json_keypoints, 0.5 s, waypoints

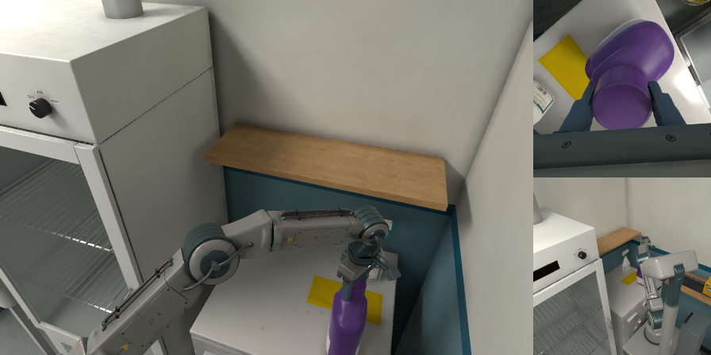R 526 -467 1113, -1 0 -100, -88 48 1, 57. Camera -84 -452 1885, 76 28 -59, 34 -94 -1
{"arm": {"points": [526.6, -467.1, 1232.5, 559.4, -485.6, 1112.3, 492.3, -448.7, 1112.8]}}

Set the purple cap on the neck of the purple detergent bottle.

{"arm": {"points": [527.1, -468.3, 1231.1, 543.7, -496.3, 1110.9, 509.3, -439.3, 1111.3]}}
